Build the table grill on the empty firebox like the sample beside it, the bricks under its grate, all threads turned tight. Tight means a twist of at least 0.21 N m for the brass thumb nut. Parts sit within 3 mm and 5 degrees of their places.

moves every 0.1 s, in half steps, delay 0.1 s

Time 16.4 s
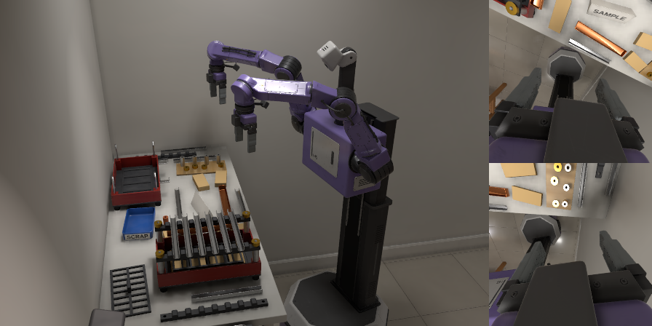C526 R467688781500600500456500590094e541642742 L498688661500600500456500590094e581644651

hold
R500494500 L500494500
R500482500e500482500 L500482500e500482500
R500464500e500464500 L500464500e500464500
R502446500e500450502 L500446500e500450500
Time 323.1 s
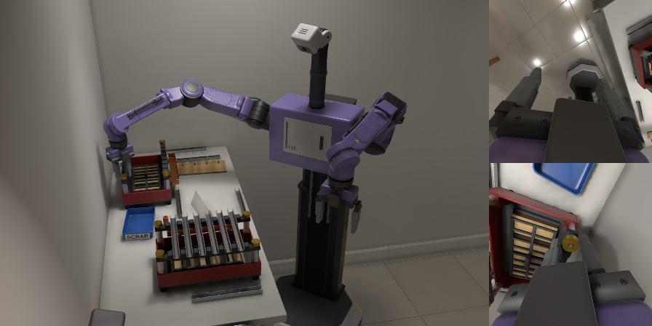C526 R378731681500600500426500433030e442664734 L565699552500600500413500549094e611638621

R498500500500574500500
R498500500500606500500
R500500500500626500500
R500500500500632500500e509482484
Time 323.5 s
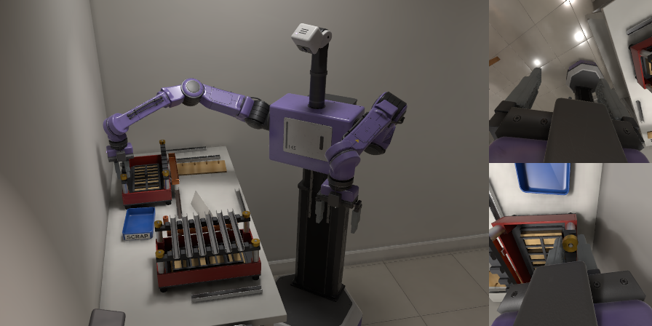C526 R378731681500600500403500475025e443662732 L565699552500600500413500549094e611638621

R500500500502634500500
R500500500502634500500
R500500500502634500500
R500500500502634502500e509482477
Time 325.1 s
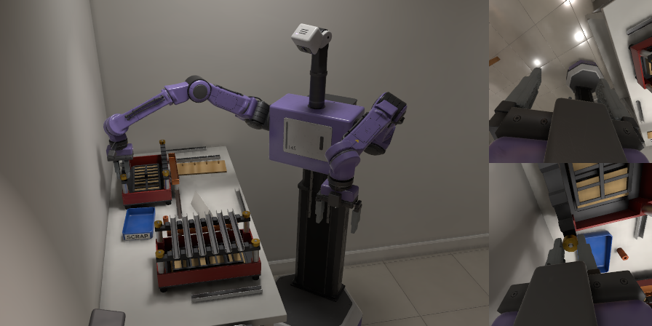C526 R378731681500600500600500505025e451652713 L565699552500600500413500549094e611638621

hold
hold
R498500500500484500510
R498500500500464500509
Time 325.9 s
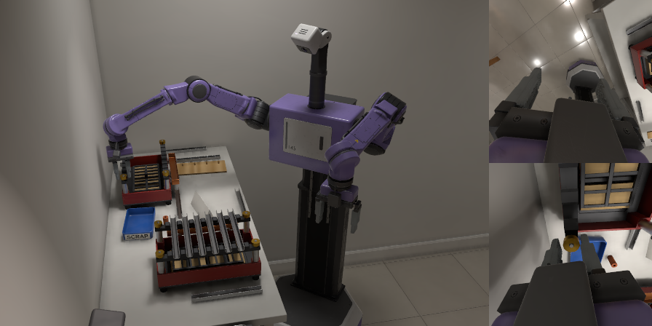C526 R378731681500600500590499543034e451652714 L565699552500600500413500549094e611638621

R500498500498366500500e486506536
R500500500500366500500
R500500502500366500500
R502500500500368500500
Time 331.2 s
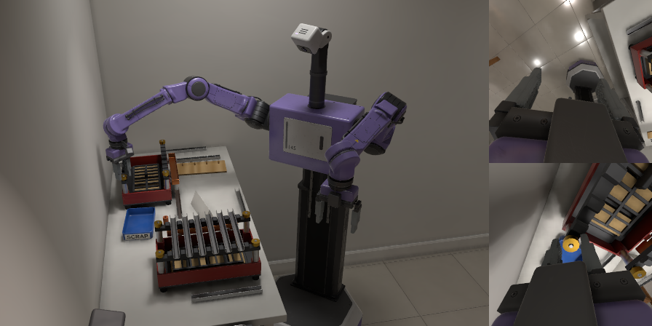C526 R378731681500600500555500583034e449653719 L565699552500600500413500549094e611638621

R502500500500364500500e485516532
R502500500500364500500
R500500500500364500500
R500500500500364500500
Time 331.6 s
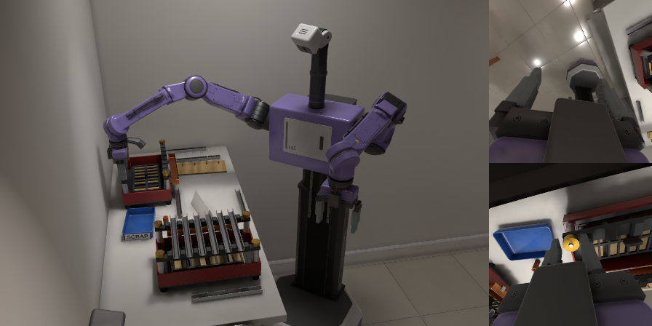C526 R378731681500600500473500596034e447655725 L565699552500600500413500549094e611638621

R500500500500364500500
R500500502500364498500
R500500502500372500500e485524524
R500500500500412500500
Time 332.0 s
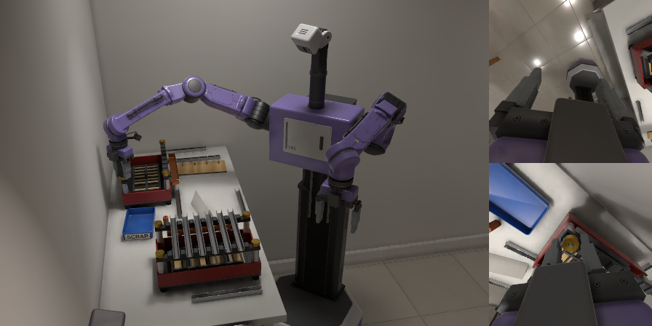C526 R378731681500600500409500542034e445658729 L565699552500600500413500549094e611638621

hold
R500498500500490500500
hold
hold
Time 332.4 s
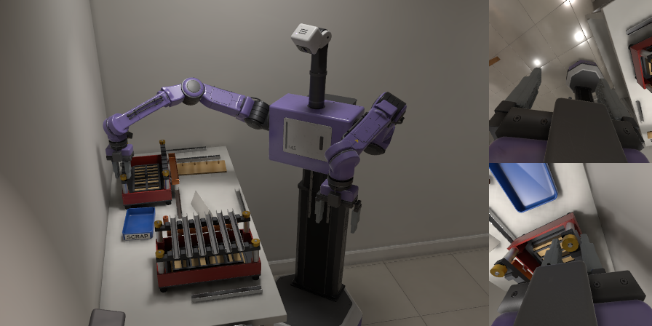C526 R378731681500600500400500504034e444660731 L565699552500600500413500549094e611638621

R500500500500516500466
R500500500500536500500
R500500500500570500500
R500500500500598500500
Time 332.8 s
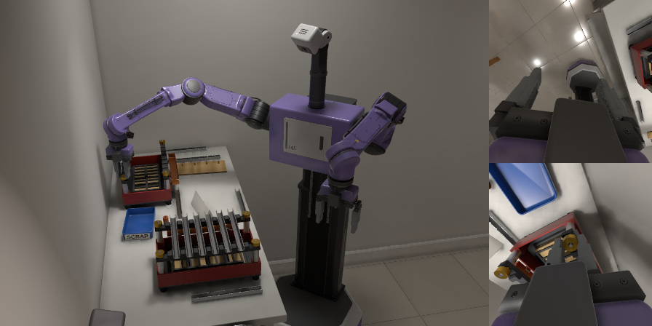C526 R378731681500600500401500513025e444660731 L565699552500600500413500549094e611638621

R500500500500616500500
R500500500502622500500
R500500500502622500500e509486477
R498500500502622500500
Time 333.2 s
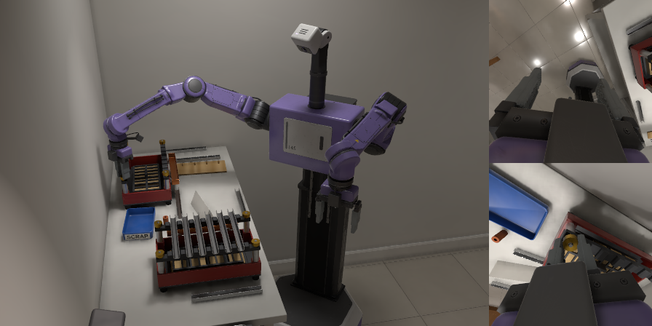C526 R378731681500600500430501571025e446657727 L565699552500600500413500549094e611638621

R498500500502622502500
R498500500502622502500
R498500500502622502500
R498500500502614502500
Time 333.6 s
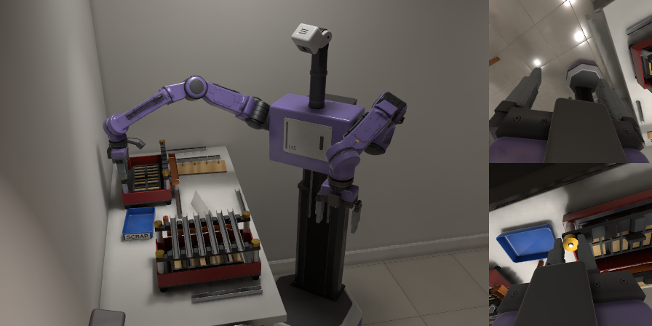C526 R378731681501600500500500600025e447654723 L565699552500600500413500549094e611638621

R498500500500580500500
R498500500500540500500
hold
R500500500
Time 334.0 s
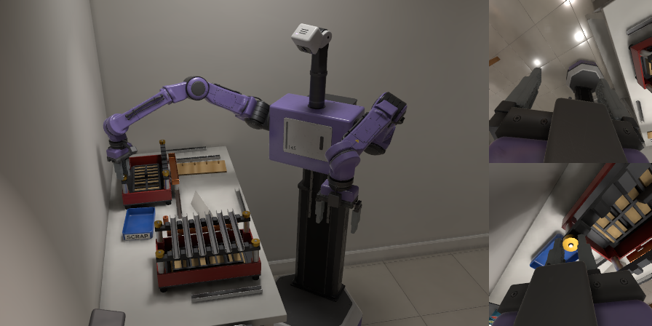C526 R378731681501600500550500586026e449653719 L565699552500600500413500549094e611638621

hold
R500500500500502502510
R500500500500502502508
hold
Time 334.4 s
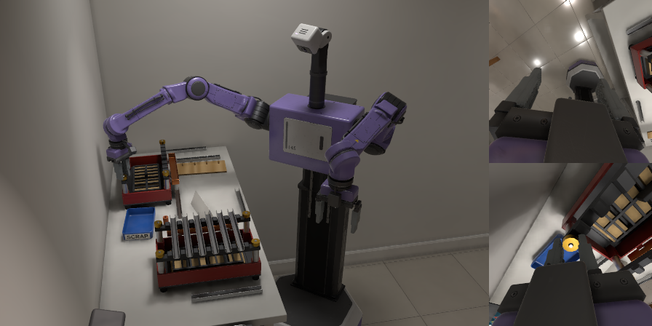C526 R378731681500600500551500586036e449653719 L565699552500600500413500549094e611638621

hold
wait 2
R500468500
R499436504500494498500
R496402526500474500500e508476533
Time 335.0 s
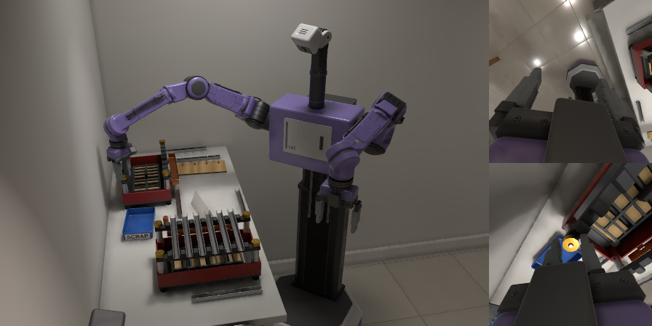C526 R378730681500600500552500586034e450652719 L565699552500600500413500549094e611638621

R492396553500450500500e503476551
R484422582500424500500e498486570
R478466601500406498503e489502578
R474506613502394498500e488518589
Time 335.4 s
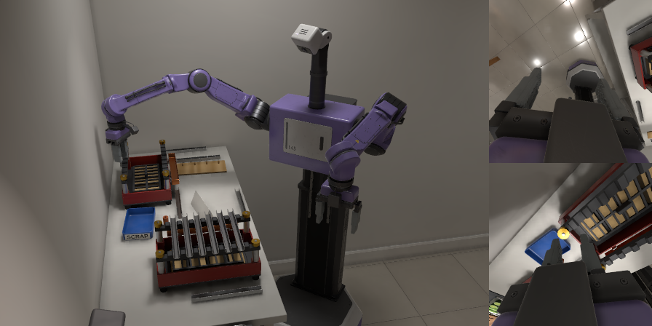C526 R376712689500600500527500596034e451648727 L565699552500600500413500549094e611638621

R475524614502390500500
R477528614500390500500
R479528614500390500500
R479526614500390500500
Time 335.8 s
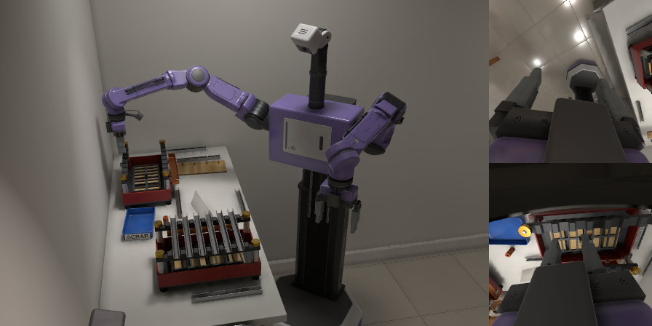C526 R372715710500600500461500592037e448651743 L564699552500600500413500549094e611638621

R477528614500390500500e496534556
R477530614502392500500e500522537
R475530614502392502503e501512522
R476528612500392502500e499514515
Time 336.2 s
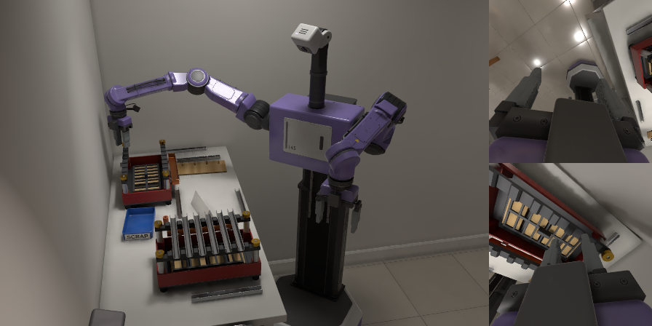C526 R368720730501600499411501546037e447658755 L565699552500600500413500549094e611638621

R478524610500396500500e495520507
R482520592500412500500e492520500
R485514569500434502500e493512495
R492508537500462502500
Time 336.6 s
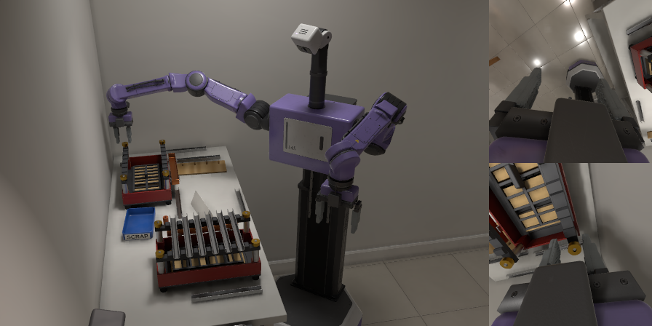C526 R364724750501600500401501484040e447661757 L565699552500600500413500549094e611638621

R497502515
R500498502502496500500
hold
R500500500
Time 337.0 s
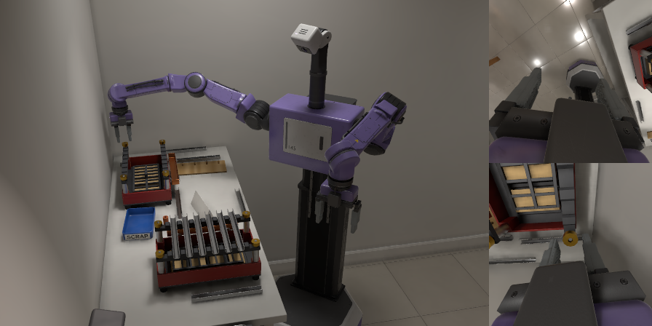C526 R363725755500600500406500467040e446662756 L565699552500600500413500549094e611638621

hold
hold
R500512500
R502524502e499498494
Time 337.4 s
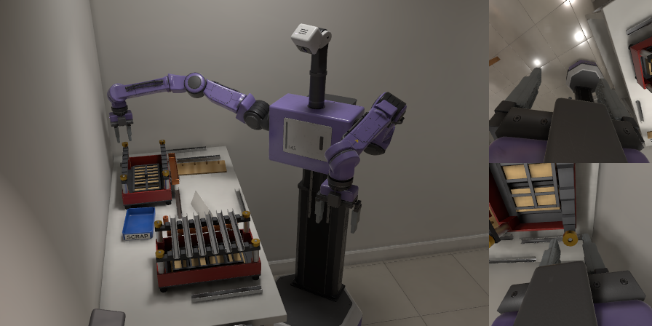C526 R363726755501600500405501467040e446663756 L565699552500600500413500549094e611638621

R502530502e498498490
R500522502500500500460e498498490
R500512500
R500504500
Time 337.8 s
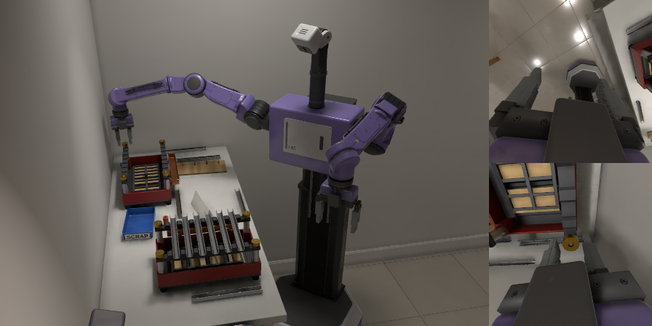C526 R363730755501600500405501467035e446663755 L565699552500600500413500549094e611638621

hold
R500502500500502500500
R500502500500516500500e500496492
R500502500500536500500
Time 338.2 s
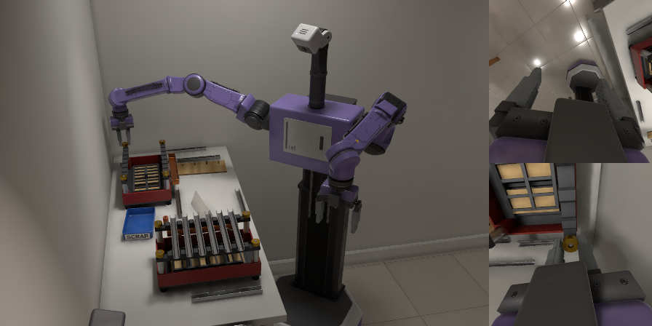C526 R363730755501600500405501468027e445663755 L565699552500600500413500549094e611638621

R500502500500574500500
R500502500500608500500
R500502502502628500500
R500502502502636500500
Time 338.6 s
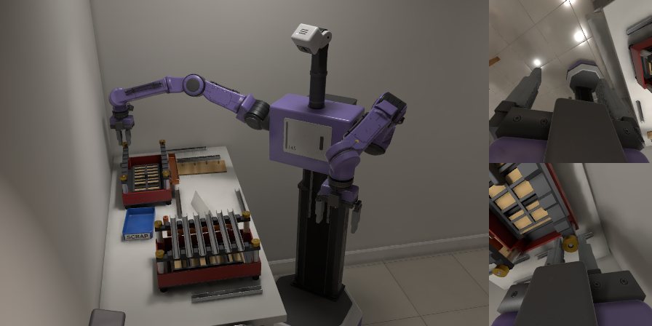C526 R363730755500600500401500517027e445661752 L565699552500600500413500549094e611638621

R500502502502636500500
R500502500502636500500
R500502502502636500500
R500502502502638500500
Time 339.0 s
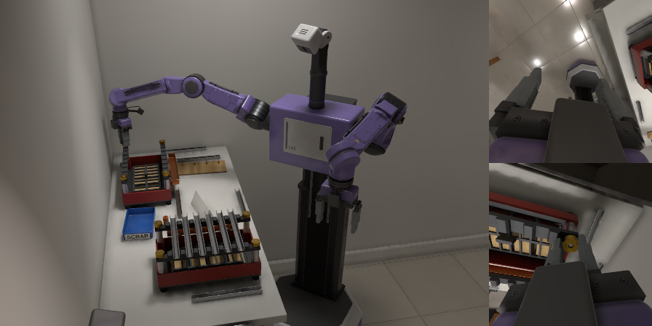C526 R363730755500600500448500586027e445660748 L565699552500600500413500549094e611638621

R498502502502638502500
R498502502502636500500
R498502502502636500500
R498502502502636500500
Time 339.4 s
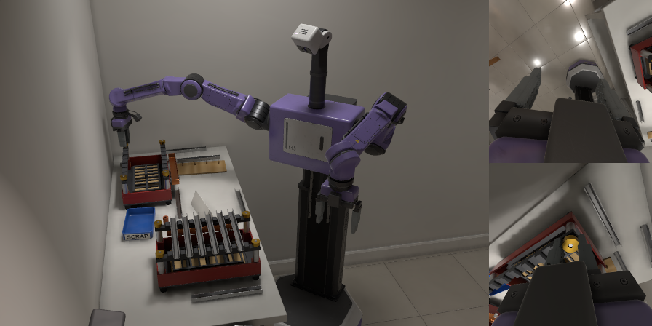C526 R363730755501600500531500595027e444660743 L565699552500600500413500549094e611638621

R498502502502638502500
R500502502502638502500
R500502502500638500500
R500502502500628500500
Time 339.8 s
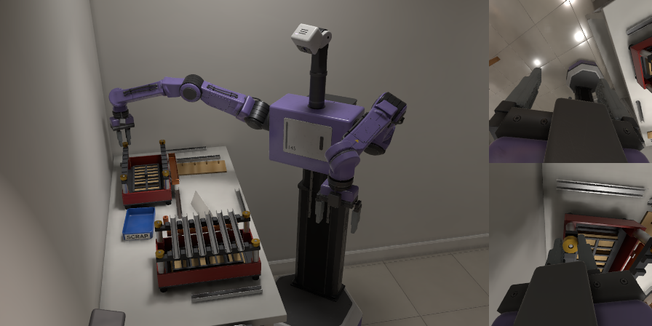C526 R363730755500600500593500537025e444660740 L565699552500600500413500549094e611638621

R500502502502588500500
R500502502502542500500
hold
hold
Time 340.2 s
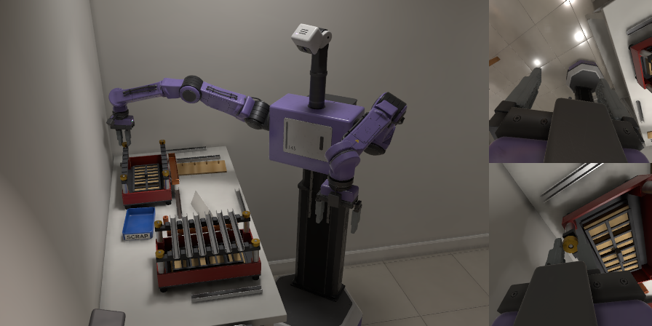C526 R363731755500600500599500489025e443661738 L565699552500600500413500549094e611638621

hold
R500502500500484500510
R500502500500464500509
R500500500500426500500
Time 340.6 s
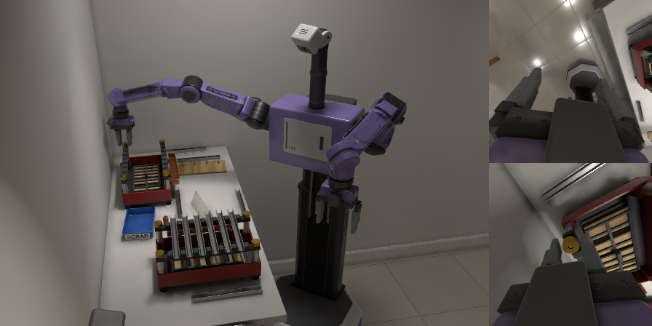C526 R363731755500600500600500494035e443661738 L565699552500600500413500549094e611638621

R500498500500396500500
R500498500500374500500
R500498500500368500500
R500498500500366500500
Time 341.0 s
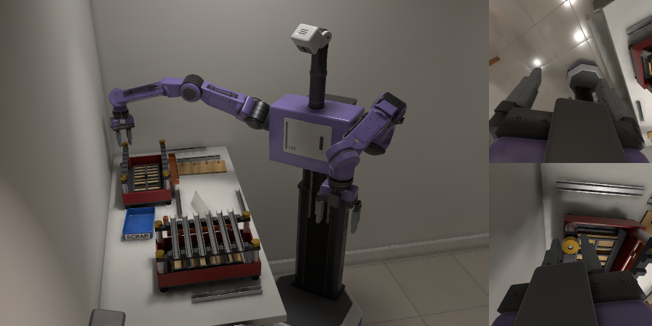C526 R363731755500600500583499555034e444660740 L565699552500600500413500549094e611638621

R500500500498366500500
R500500500500366500500
R500500500500368500500
R502500500500368500500
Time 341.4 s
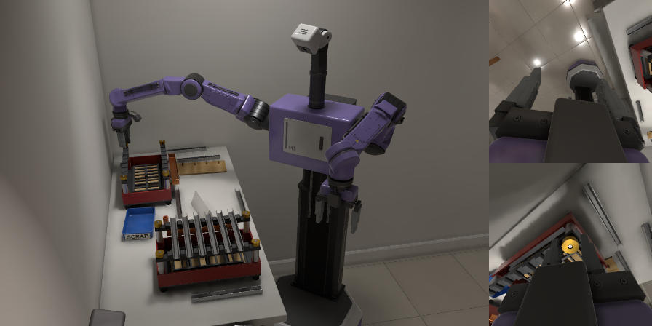C526 R363731755500600500514500599034e444660744 L565699552500600500413500549094e611638621

R502500500500368498500
R502500500500366498500
R500500500500366500500
R500500500498366500500
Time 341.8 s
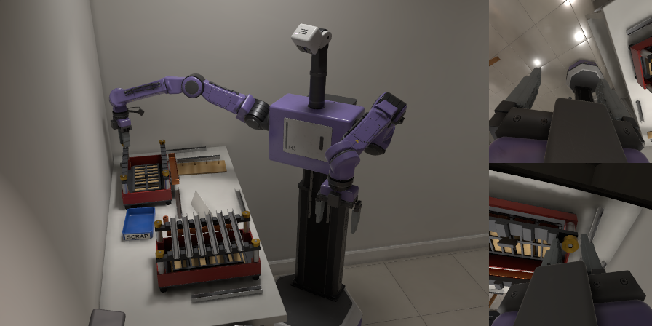C526 R363731755501600500436500577034e445660748 L565699552500600500413500549094e611638621

R500498500498366500500
R500498500500368500500e500504510
R500498500500368500500e500500502
R500500500500368500500e499500496
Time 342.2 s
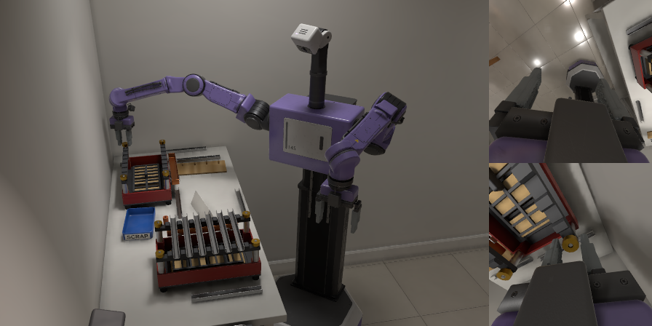C526 R363730755500600500400500503034e445661752 L565699552500600500413500549094e611638621

R500500500500374500500e499498496
R500500500500412500500
hold
hold
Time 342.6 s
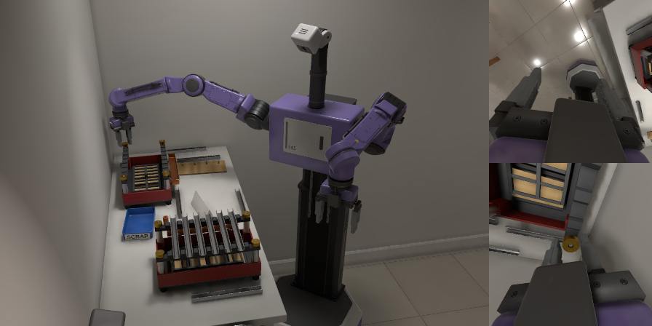C526 R363731755500600501421501439034e445661751 L565699552500600500413500549094e611638621

hold
R500500500500516500466
R500500500500536500500
R500500500500574500500
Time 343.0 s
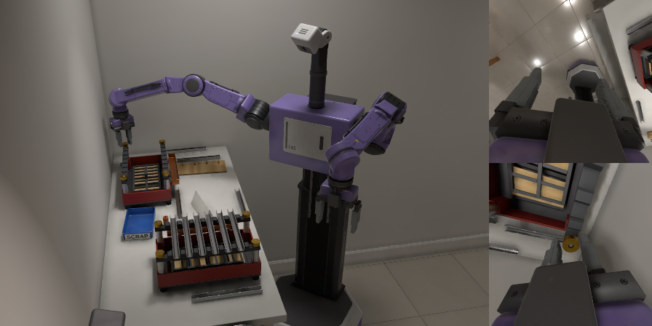C526 R363731755500600500419501442034e445661751 L565699552500600500413500549094e611638621

R500500500500604500500
R500498500500626500500
R500498500502632500500
R500498500502634500500
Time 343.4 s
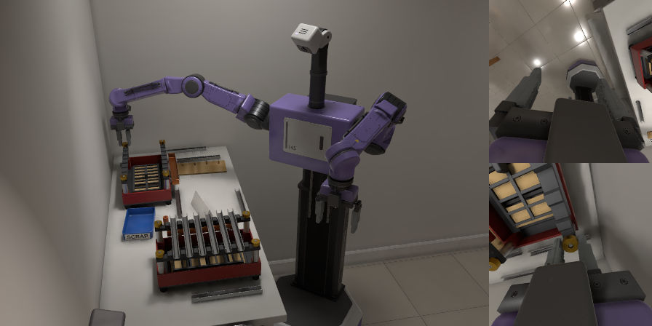C526 R363731755501600500400501503027e445660748 L565699552500600500413500549094e611638621

R500498500502634502500
R500498500500634502500
R498498500502634502500
R498498500502632500500
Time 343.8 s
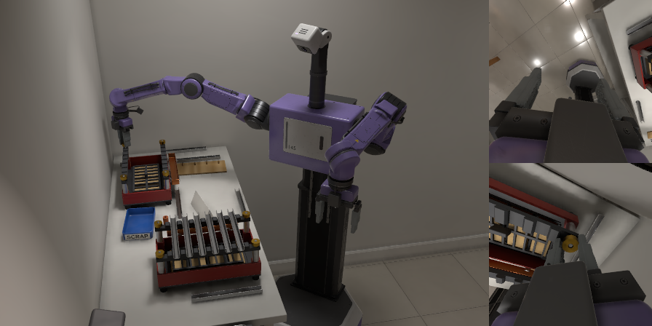C526 R363731755500600500436500577027e444659744 L565699552500600500413500549094e611638621

R498498500502632500500
R498498500502634502500
R498498502502634502500
R497498503502634502500
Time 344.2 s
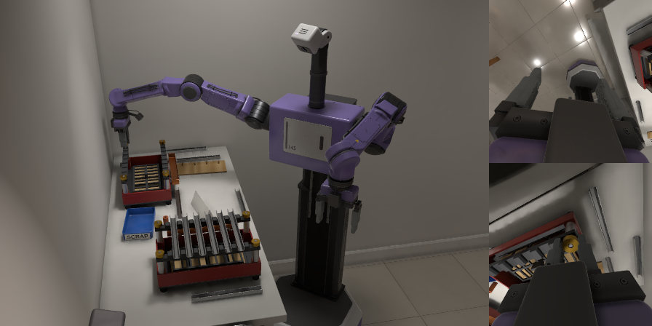C526 R363731755501600500514500599027e444660741 L565699552500600500413500549094e611638621

R497498503502634502500
R497498503502634502500e497506476
R498498502502632502500
R499498504502632500500
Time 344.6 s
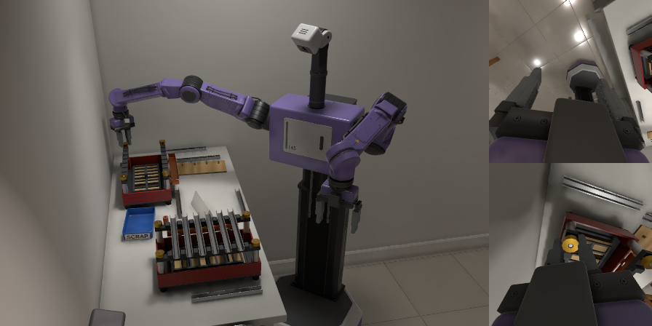C526 R363731754501600500584500555027e443661738 L565699552500600500413500549094e612638621

R499498504502626500500
R499498504502588500500
hold
hold
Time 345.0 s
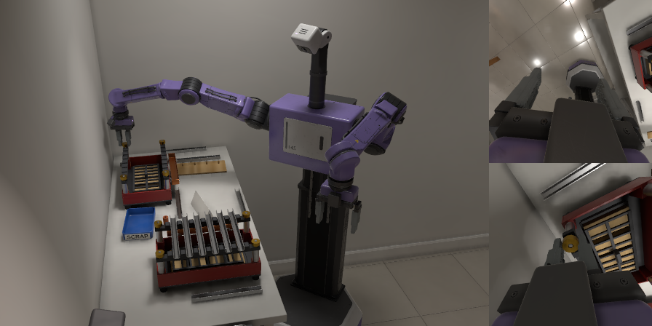C526 R363731754500600499600500490027e443661735 L565699552500600500413500549094e611638621

hold
R501498504502484500510
R501498504502464500507
R501498504500426500500
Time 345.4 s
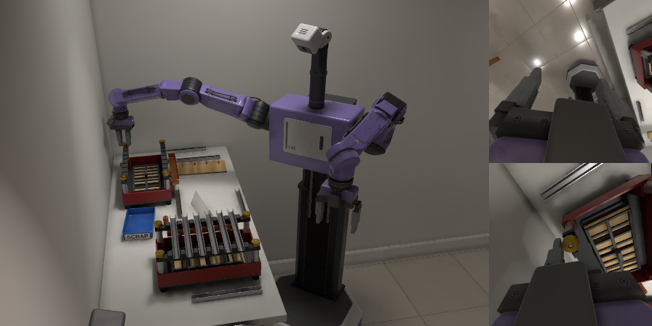C526 R363731755500600500600500493037e443662735 L565699552500600500413500549094e611638621

R500500502500394500500
R500500502500374500500
R500498500500368500500e502498510
R500500500500366500500
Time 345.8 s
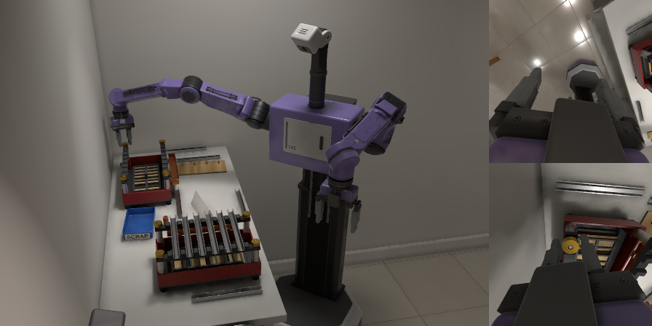C526 R363731755500600500584500555034e443661737 L565699552500600500413500549094e611638621

R500500500500366500500
R502500500500366500500
R502500500500366498500
R502500500500366498500
